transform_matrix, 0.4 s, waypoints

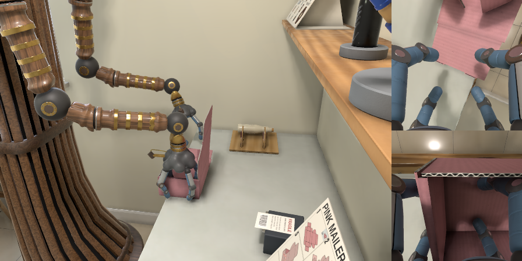R 535 -64 780, 0 2 -100, 70 71 2, 100, tips 0 -59 179, 60 0 179, 0 60 179, -60 0 179. L 511 313 819, 42 -28 -86, -50 -87 4, 89, tips 0 55 179, 54 0 179, 0 -54 178, -55 0 179. Base. Camera 804 -1079 1490, -18 90 -40, 98 19 -2
right matrix: -0.713 0.701 0.002 0.535 0.701 0.713 0.025 -0.064 0.016 0.020 -1.000 0.780; gripper: 0.100; thumb: 0.000 -0.059 0.179; index: 0.060 0.000 0.179; middle: 0.000 0.060 0.179; ring: -0.060 0.000 0.179
left matrix: 0.759 -0.499 0.419 0.511 -0.414 -0.866 -0.280 0.313 0.502 0.039 -0.864 0.819; gripper: 0.089; thumb: 0.000 0.055 0.179; index: 0.054 0.000 0.179; middle: 0.000 -0.054 0.178; ring: -0.055 0.000 0.179
base: 0.000 0.000 0.000

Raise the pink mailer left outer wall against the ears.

right matrix: -0.710 0.704 0.003 0.532 0.704 0.710 -0.004 -0.067 -0.005 -0.001 -1.000 0.771; gripper: 0.096; thumb: 0.000 -0.060 0.179; index: 0.058 0.002 0.180; middle: 0.000 0.056 0.179
left matrix: 0.719 -0.525 0.454 0.510 -0.456 -0.851 -0.261 0.298 0.524 -0.019 -0.852 0.833; index: 0.055 0.000 0.179
